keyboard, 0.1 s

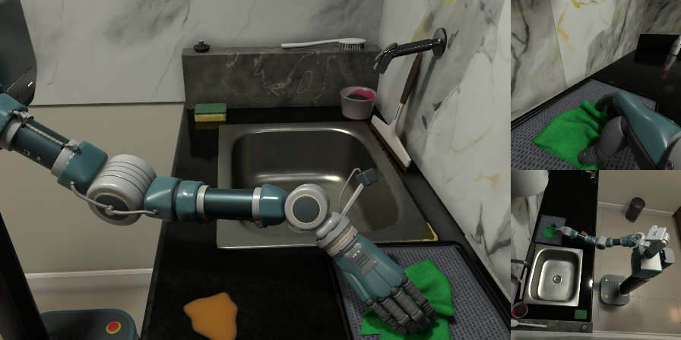R 249 565 502, 60 79 11, 35 -13 -93, 89, tips 16 -5 124, 21 98 126, 3 98 125, -12 99 121, -28 98 106. Camera 1453, 0 54 84, 100 0 0

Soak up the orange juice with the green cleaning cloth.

> d1 r3 x7 thumb 0 8 0 index 1 -6 0 middle 1 -5 0 ring 0 -6 0 little 0 -6 2
